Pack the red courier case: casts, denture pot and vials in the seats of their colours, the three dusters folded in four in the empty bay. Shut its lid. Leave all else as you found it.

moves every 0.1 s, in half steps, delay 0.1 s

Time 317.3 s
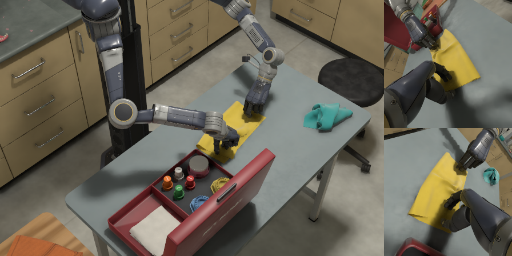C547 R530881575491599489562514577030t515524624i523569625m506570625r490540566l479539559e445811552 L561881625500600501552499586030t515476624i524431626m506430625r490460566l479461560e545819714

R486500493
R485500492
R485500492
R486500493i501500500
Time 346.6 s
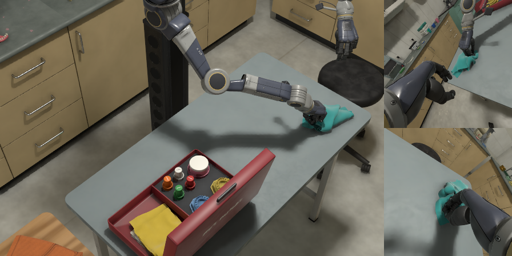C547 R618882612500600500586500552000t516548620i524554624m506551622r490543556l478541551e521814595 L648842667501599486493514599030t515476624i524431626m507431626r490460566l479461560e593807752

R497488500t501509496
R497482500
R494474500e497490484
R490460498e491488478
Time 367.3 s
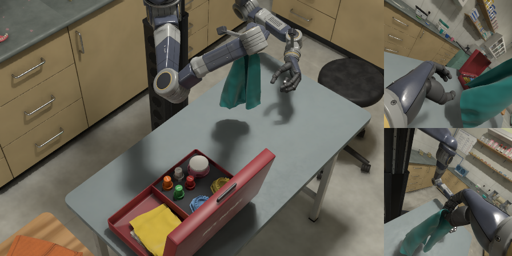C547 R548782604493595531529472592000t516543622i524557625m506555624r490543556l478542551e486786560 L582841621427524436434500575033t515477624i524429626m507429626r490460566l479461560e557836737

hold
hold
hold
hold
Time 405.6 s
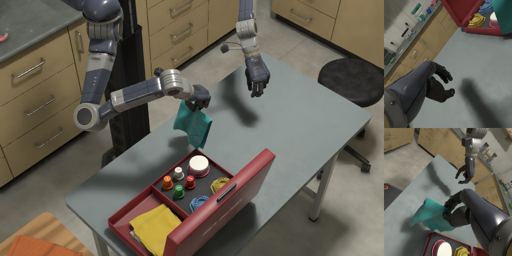C547 R505835581500600500573500568000t517542623i524558625m507557625r490543556l478542551e419816552 L559850620500600500459500591020t515471624i524436625m507436625r490459566l479461560e561791722

hold
hold
hold
hold
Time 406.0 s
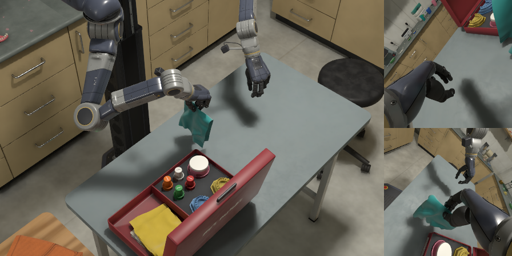C547 R505835581500600500573500568000t517542623i524558625m507557625r490543556l478542551e419816552 L559850620500600500459500591020t515471624i524436625m507436625r490459566l479461560e561791722

hold
hold
hold
hold
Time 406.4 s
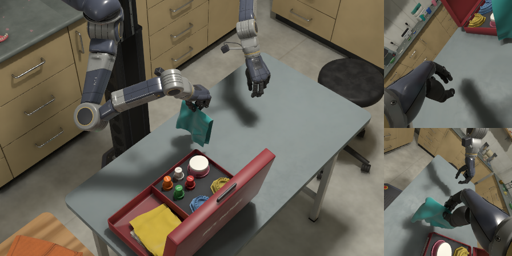C547 R505835581500600500573500568000t517542623i524558625m507557625r490543556l478542551e419816552 L559850620500600500459500591020t515471624i524436625m507436625r490459566l479461560e561791722

hold
hold
hold
hold
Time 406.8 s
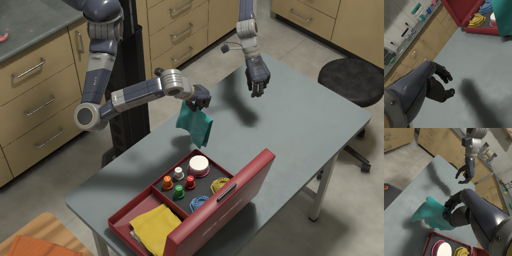C547 R505835581500600500573500568000t517542623i524558625m507557625r490543556l478542551e419816552 L559850620500600500459500591020t515471624i524436625m507436625r490459566l479461560e561791722

hold
hold
hold
hold
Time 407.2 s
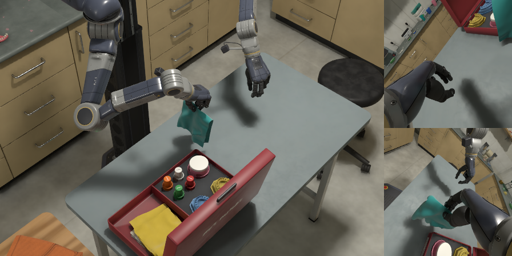C547 R505835581500600500573500568000t517542623i524558625m507557625r490543556l478542551e419816552 L559850620500600500459500591020t515471624i524436625m507436625r490459566l479461560e561791722

hold
hold
hold
hold
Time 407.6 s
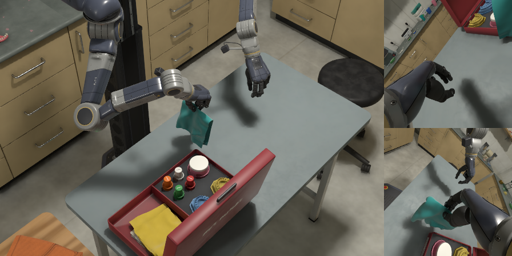C547 R505835581500600500573500568000t517542623i524558625m507557625r490543556l478542551e419816552 L559850620500600500459500591020t515471624i524436625m507436625r490459566l479461560e561791722

hold
hold
hold
hold
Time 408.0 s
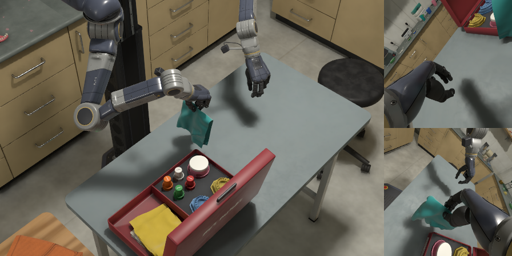C547 R505835581500600500573500568000t517542623i524558625m507557625r490543556l478542551e419816552 L559850620500600500459500591020t515471624i524436625m507436625r490459566l479461560e561791722

hold
hold
hold
hold
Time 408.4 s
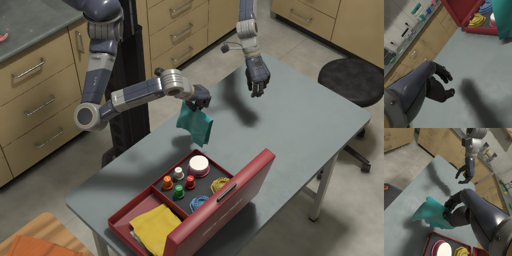C547 R505835581500600500573500568000t517542623i524558625m507557625r490543556l478542551e419816552 L559850620500600500459500591020t515471624i524436625m507436625r490459566l479461560e561791722

hold
hold
hold
hold
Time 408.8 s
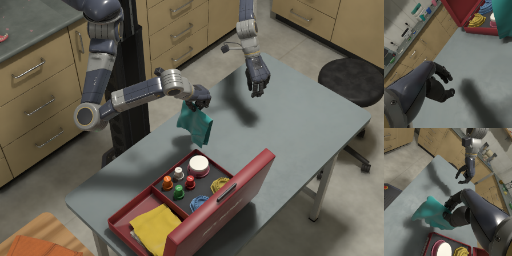C547 R505835581500600500573500568000t517542623i524558625m507557625r490543556l478542551e419816552 L559850620500600500459500591020t515471624i524436625m507436625r490459566l479461560e561791722

R492486494500510500500
R485474483500520500500
R480464475500524500500
R479458470500526500500
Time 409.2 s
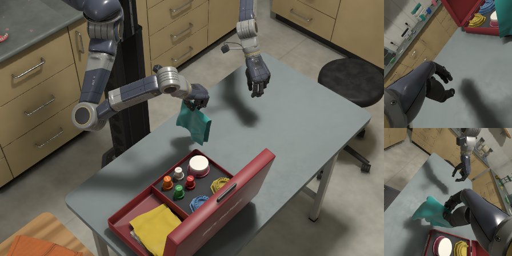C547 R503831579500600500579500561000t517542623i524558625m507557625r490543556l478542551e417816552 L559850620500600500459500591020t515471624i524436625m507436625r490459566l479461560e561791722

R475462469500526500500
R472470466500524500500
R467482462500526500500
R461494459500530500500
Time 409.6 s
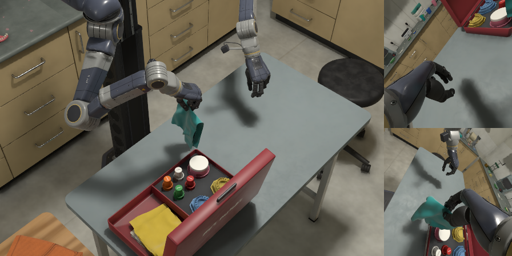C547 R498824571500600500590500544000t516542623i524558625m507557625r490543556l478542551e412814552 L559850620500600500459500591020t515471624i524436625m507436625r490459566l479461560e561791722

R457500458500532500500e452508527
R455500455498532501500
R452500452498534501500
R451498447500534500500
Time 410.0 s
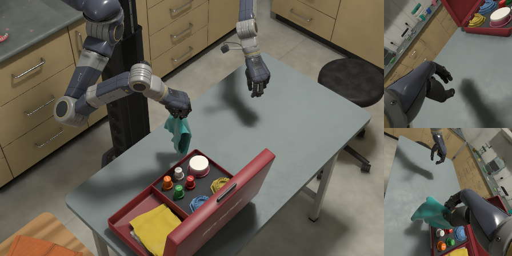C547 R488824561500600500598500521000t516542623i524558625m507557625r490543556l478542551e402816558 L559850620500600500459500591020t515471624i524436625m507436625r490459566l479461560e561791722

R449498449500532500500
R449500449500532500500
R449500449500532500500e470502529
R449498449500532503500
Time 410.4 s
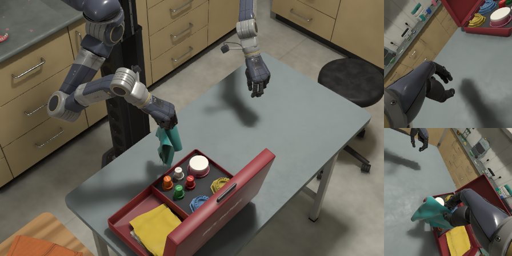C547 R478824549501600500600499496000t516542623i524557625m507557626r490543556l478542551e394819566 L559850620500600500459500591020t515471624i524436625m507436625r490459566l479461560e561791722

R451498450500532503500
R453500453500532500500
R455504457500528500500
R456506459498524501500
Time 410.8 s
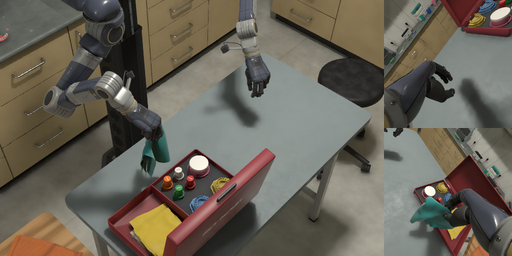C547 R467824538500600500596500472000t515542623i524557625m507557626r490543556l478542551e389820572 L559850620500600500459500591020t515471624i524436625m507436625r490459566l479461560e561791722

R456510459498524501500
R454514460500524500500
R456516462500524500500e519528528
R457516463497524500500e538540528
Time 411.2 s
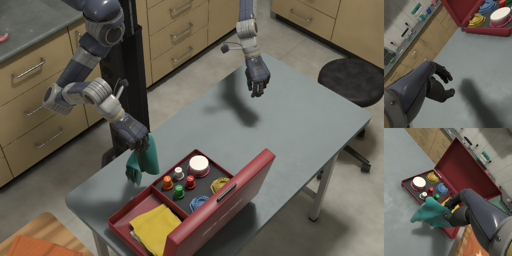C547 R457827529500600501589500455000t515542623i524557625m507558626r490543556l478542551e387821578 L559850620500600500459500591020t515471624i524436625m507436625r490459566l479461560e561791722

R460520466498522501500e542540524
R461522468500522500500e541534520
R465522469500524500500e540528518
R468524472498522501500e536522516
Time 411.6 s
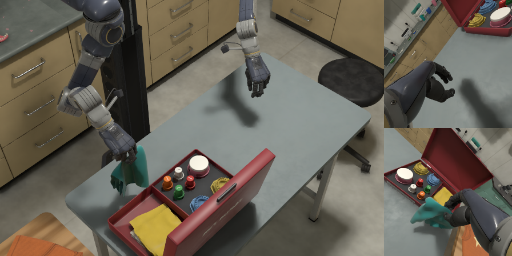C547 R449831521501600500580500440000t514542623i524557625m507558626r490543556l478542551e396830583 L559850620500600500459500591020t515471624i524436625m507436625r490459566l479461560e561791722

R475530477498514501500e534520518
R480538480e533520519
R484540485e531516518
R489538488e523512514
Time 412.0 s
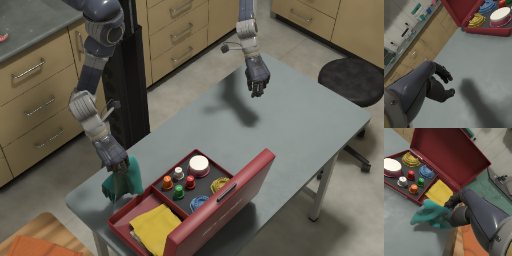C547 R444839516500600500574500433000t514542623i524557625m507558626r490543556l478542551e403835588 L559850620500600500459500591020t515471624i524436625m507436625r490459566l479461560e561791722

R499526487
R514512485
R525504480
R529504475
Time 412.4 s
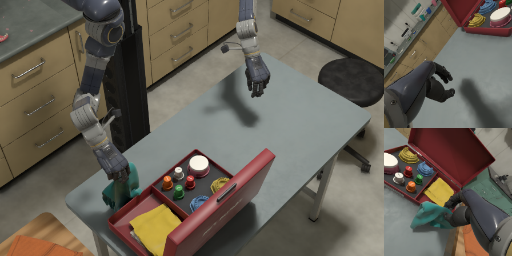C547 R445844512500600500574500433000t514542623i524557625m507558626r490543556l478542551e407836589 L559850620500600500459500591020t515471624i524436625m507436625r490459566l479461560e561791722

R532506472
R532508472
R531518475
R528528478
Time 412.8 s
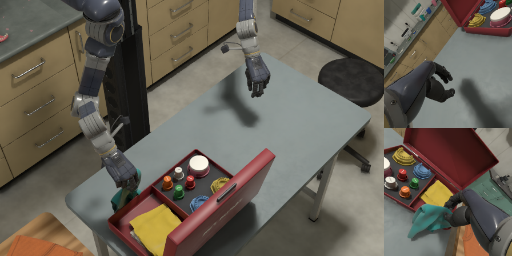C547 R452846506500600500574500433000t514542623i524557625m507558626r490543556l478542551e406834583 L559850620500600500459500591020t515471624i524436625m507436625r490459566l479461560e561791722

R527536476
R527540476
R529542475
R529540475
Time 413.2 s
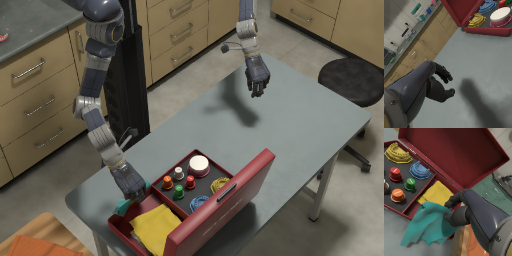C547 R459854500500600500574500433000t514542623i524557625m507558626r490543556l478542551e409834580 L559850620500600500459500591020t515471624i524436625m507436625r490459566l479461560e561791722

R529534475500500500500
R529528475501500502500e503488473
R529524475e503486470
R529524475501500502500
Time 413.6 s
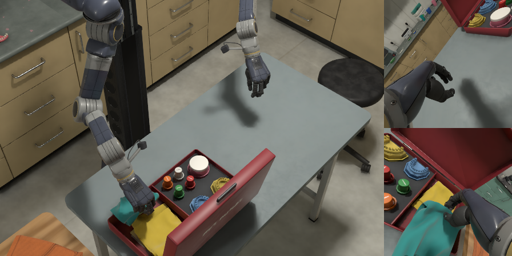C547 R465862494499600501574502433000t514542623i524557625m507558626r490543556l478542551e410832576 L559850620500600500459500591020t515471624i524436625m507436625r490459566l479461560e561791722

R530522474501500502500
R532518472500500503500
R535516470500500503500
R536512468
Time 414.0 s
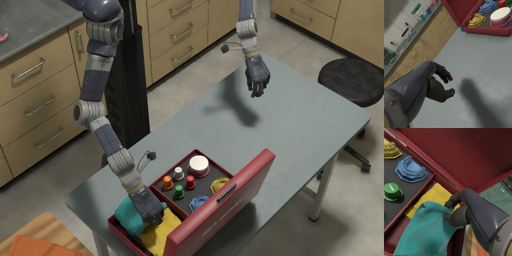C547 R472867488497600503574504433000t514542623i524557625m507558626r490543556l478542551e413829568 L559850620500600500459500591020t515471624i524436625m507436625r490459566l479461560e561791722

R536508468500502500500
R535508470501502502500
R530506474
R524504479
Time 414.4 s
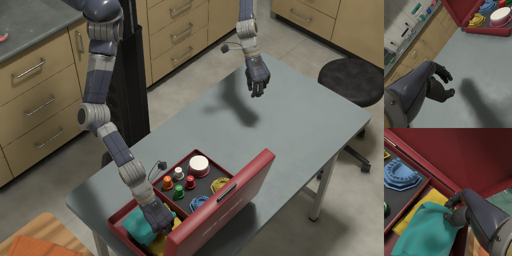C547 R480870481496600504574506433000t514542623i524557625m507558626r490543556l478542551e419824560 L559850620500600500459500591020t515471624i524436625m507436625r490459566l479461560e561791722

R520502483
R515500487
R508500493
hold
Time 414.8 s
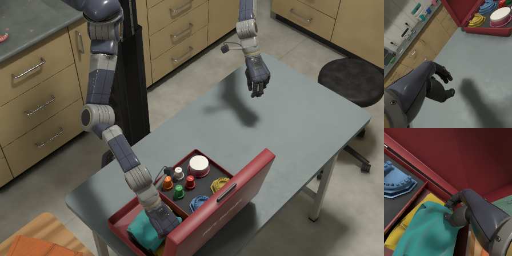C547 R485870477496600504574506433000t514542623i524557625m507558626r490543556l478542551e423820555 L559850620500600500459500591020t515471624i524436625m507436625r490459566l479461560e561791722

hold
hold
hold
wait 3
R489488509497500497500
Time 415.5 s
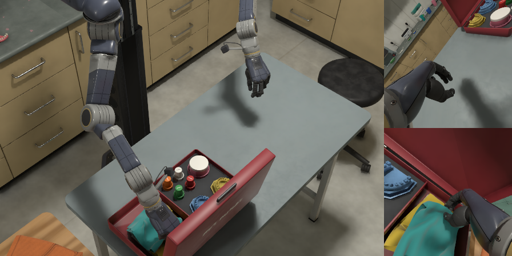C547 R485871477496600504574506433000t514542623i524557625m507558626r490543556l478542551e423820555 L559850620500600500459500591020t515471624i524436625m507436625r490459566l479461560e561791722

R480476517496500495500
R474468525496500495500
R470464529496500495500e469516525
R470464529497500497500
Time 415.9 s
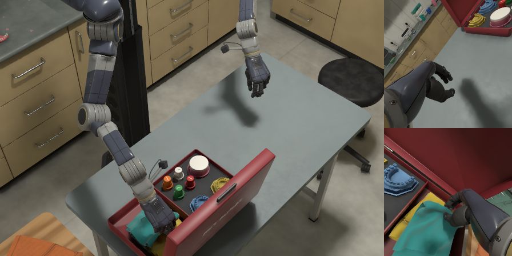C547 R480865480499600501574501433000t514542623i524557625m507558626r490543556l478542551e419823559 L559850620500600500459500591020t515471624i524436625m507436625r490459566l479461560e561791722

R470464529
R468462528
R467462529
R467460529
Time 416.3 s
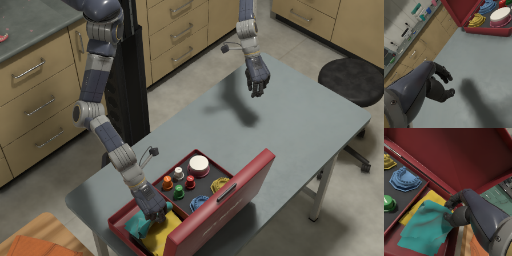C547 R474857486500600500574500433000t514542623i524557625m507558626r490543556l478542551e413826565 L559850620500600500459500591020t515471624i524436625m507436625r490459566l479461560e561791722

R468460528
R470460526
R471458525
R473458524
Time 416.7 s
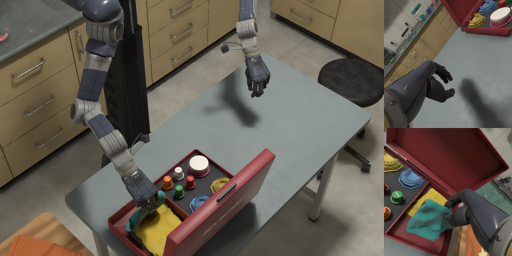C547 R467849492500600500574500433000t514542623i524557625m507558626r490543556l478542551e410828568 L559850620500600500459500591020t515471624i524436625m507436625r490459566l479461560e561791722

R474458522e482494500
R474456522
R473456524
R470456524
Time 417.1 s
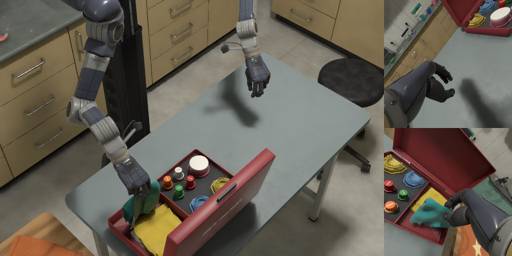C547 R461839497500600500574500433000t514542623i524557625m507558626r490543556l478542551e406827569 L559850620500600500459500591020t515471624i524436625m507436625r490459566l479461560e561791722

R469454525
R469458525
R467466526
R464480529
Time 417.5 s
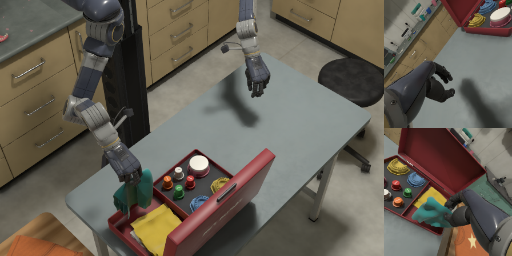C547 R455830502500600500574500433000t514542623i524557625m507558626r490543556l478542551e404826570 L559850620500600500459500591020t515471624i524436625m507436625r490459566l479461560e561791722

R460492533
R458498534
R458500531e487510530
R464500526
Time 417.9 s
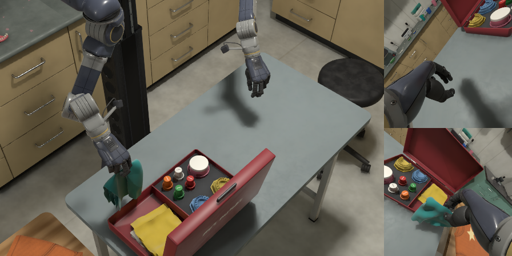C547 R446829509500600500574500433000t514542623i524557625m507558626r490543556l478542551e401829575 L559850620500600500459500591020t515471624i524436625m507436625r490459566l479461560e561791722

R472500522
R485498513
hold
R498500501
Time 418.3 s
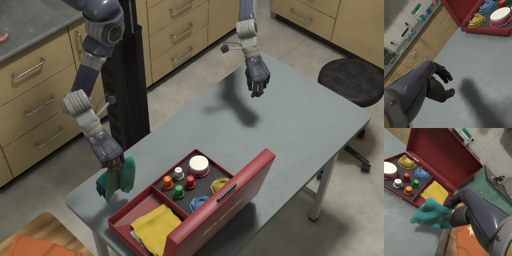C547 R441829512500600500574500433000t514542623i524557625m507558626r490543556l478542551e400830579 L559850620500600500459500591020t515471624i524436625m507436625r490459566l479461560e561791722

hold
hold
hold
hold
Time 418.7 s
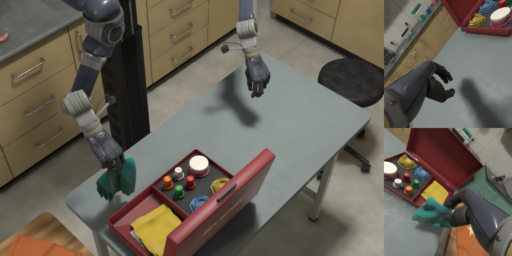C547 R441829512500600500574500433000t514542623i524557625m507558626r490543556l478542551e400830579 L559850620500600500459500591020t515471624i524436625m507436625r490459566l479461560e561791722

hold
hold
hold
hold
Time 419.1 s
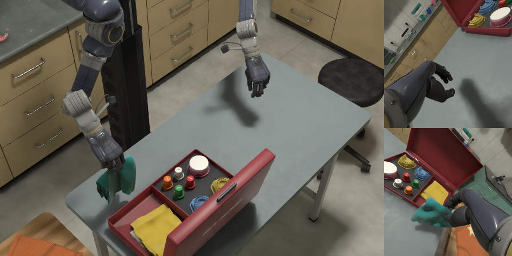C547 R441829512500600500574500433000t514542623i524557625m507558626r490543556l478542551e400830579 L559850620500600500459500591020t515471624i524436625m507436625r490459566l479461560e561791722

hold
hold
hold
hold
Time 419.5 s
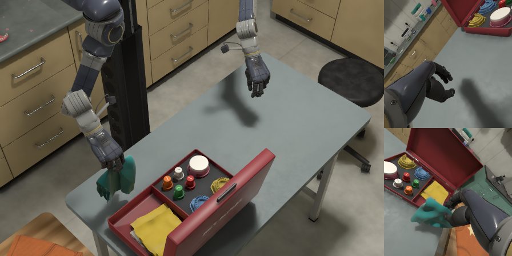C547 R441829512500600500574500433000t514542623i524557625m507558626r490543556l478542551e400830579 L559850620500600500459500591020t515471624i524436625m507436625r490459566l479461560e561791722

hold
hold
hold
hold
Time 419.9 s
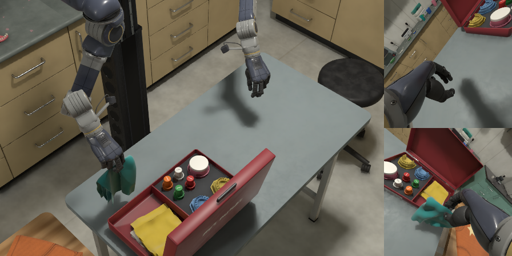C547 R441829512500600500574500433000t514542623i524557625m507558626r490543556l478542551e400830579 L559850620500600500459500591020t515471624i524436625m507436625r490459566l479461560e561791722

hold
R500512503
R501528504
R504540507
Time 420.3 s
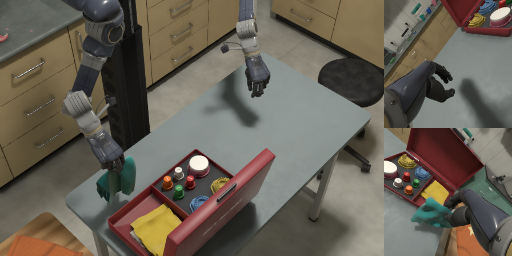C547 R441831512499600500574500433000t514542623i524557625m507558626r490543556l478542551e400830580 L559850620500600500459500591020t515471624i524436625m507436625r490459566l479461560e561791722

R504548507500502500500
R504548507
R507542505
R517530493e525512510
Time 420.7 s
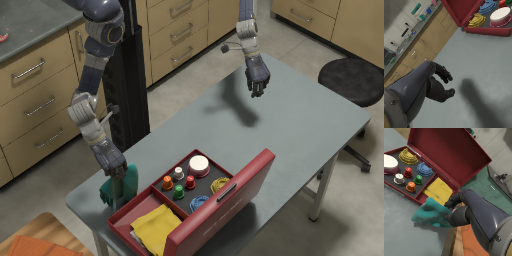C547 R443841514500600500573501432000t514542623i524557625m507558626r490543556l478542551e405835587 L559850620500600500459500591020t515471624i524436625m507436625r490459566l479461560e561791722

R530518479
R540514470
R543512464
R540512467499502498500
